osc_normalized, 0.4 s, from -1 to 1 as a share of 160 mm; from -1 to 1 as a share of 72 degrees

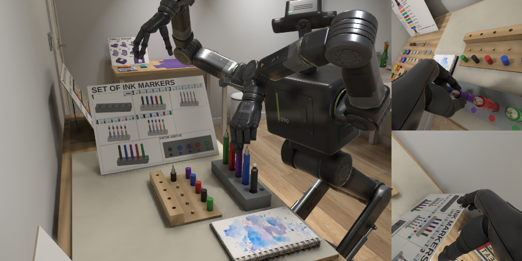R 449 -339 372, 0 0 -100, 100 0 0, 96, tips 15 -12 123, 21 106 124, 4 106 125, -13 107 122, -28 104 102. L 400 37 139, 0 0 -100, -89 -46 0, 4, tips 16 -33 124, 16 -59 125, 7 -44 64, -9 -41 58, -21 -40 52. Base. Camera 1026 709 536, -54 -77 -35, -81 58 -2

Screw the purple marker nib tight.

[-0.001, 0.001, 0.001, 0.000, 0.000, 0.000, -1.00, 0.000, 0.000, 0.000, 0.000, 0.000, 0.000, 0.000, 0.000, 0.000, 0.000, 0.000, 0.000, 0.000, 0.000, 0.000, -0.004, 0.001, 0.000, -0.002, 0.001, -0.632, 1.00, 0.000, 0.000, 0.000, 0.000, 0.000, 0.000, 0.000, -0.004, -0.010, -0.006, -0.004, -0.010, -0.002, -0.005, -0.006, 0.000, 0.000, 0.000]
